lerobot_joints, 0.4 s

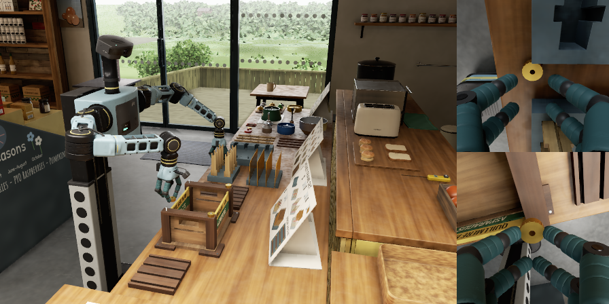R joints 96 69 -102 116 -87 85 -29, 407 -277 991, -8 2 -100, -26 -97 0, 20, tips 19 -19 130, 19 18 131, -19 7 127, -19 -8 127. L joints 81 79 -119 72 -72 55 -15, 385 553 823, 0 -9 -100, 100 -2 0, 31, tips 18 24 131, 19 -24 131, -19 -24 131, -19 23 131. Torso joints 755. Base. Camera 949 -1544 1676, -22 91 -35, 97 24 0
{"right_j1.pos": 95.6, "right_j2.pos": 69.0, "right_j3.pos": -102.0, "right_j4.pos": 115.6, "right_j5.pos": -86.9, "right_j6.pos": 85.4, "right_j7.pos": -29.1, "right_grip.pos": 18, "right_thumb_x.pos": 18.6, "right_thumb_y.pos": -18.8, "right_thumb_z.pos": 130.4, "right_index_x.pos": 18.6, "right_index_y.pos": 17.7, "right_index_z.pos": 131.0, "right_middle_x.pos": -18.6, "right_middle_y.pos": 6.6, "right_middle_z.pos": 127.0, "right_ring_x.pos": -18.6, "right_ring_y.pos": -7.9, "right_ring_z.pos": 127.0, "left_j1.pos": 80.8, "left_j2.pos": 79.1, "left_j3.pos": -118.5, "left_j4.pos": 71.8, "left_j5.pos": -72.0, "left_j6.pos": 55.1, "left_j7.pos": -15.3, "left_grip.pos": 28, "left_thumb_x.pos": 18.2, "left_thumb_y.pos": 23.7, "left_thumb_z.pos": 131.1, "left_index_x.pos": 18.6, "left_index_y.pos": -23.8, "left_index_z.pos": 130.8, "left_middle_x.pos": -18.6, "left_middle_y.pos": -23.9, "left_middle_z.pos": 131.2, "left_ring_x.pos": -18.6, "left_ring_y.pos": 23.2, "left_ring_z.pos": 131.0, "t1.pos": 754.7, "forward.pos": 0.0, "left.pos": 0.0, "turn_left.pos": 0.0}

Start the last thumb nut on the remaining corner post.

{"right_j1.pos": 95.6, "right_j2.pos": 68.9, "right_j3.pos": -102.0, "right_j4.pos": 115.6, "right_j5.pos": -86.9, "right_j6.pos": 85.5, "right_j7.pos": -29.1, "right_grip.pos": 5, "right_thumb_x.pos": 18.6, "right_thumb_y.pos": -11.8, "right_thumb_z.pos": 128.6, "right_index_x.pos": 18.6, "right_index_y.pos": 4.8, "right_index_z.pos": 126.7, "right_middle_x.pos": -18.6, "right_middle_y.pos": 5.4, "right_middle_z.pos": 126.5, "right_ring_x.pos": -18.6, "right_ring_y.pos": -6.6, "right_ring_z.pos": 126.4, "left_j1.pos": 80.3, "left_j2.pos": 78.7, "left_j3.pos": -118.7, "left_j4.pos": 71.6, "left_j5.pos": -71.9, "left_j6.pos": 54.1, "left_j7.pos": -15.3, "left_grip.pos": 28, "left_thumb_x.pos": 18.3, "left_thumb_y.pos": 23.7, "left_thumb_z.pos": 131.1, "left_index_x.pos": 18.6, "left_index_y.pos": -24.3, "left_index_z.pos": 131.6, "left_middle_x.pos": -18.6, "left_middle_y.pos": -23.9, "left_middle_z.pos": 131.1, "left_ring_x.pos": -18.6, "left_ring_y.pos": 22.9, "left_ring_z.pos": 130.6, "t1.pos": 754.7, "forward.pos": -0.1, "left.pos": 0.0, "turn_left.pos": 0.0}
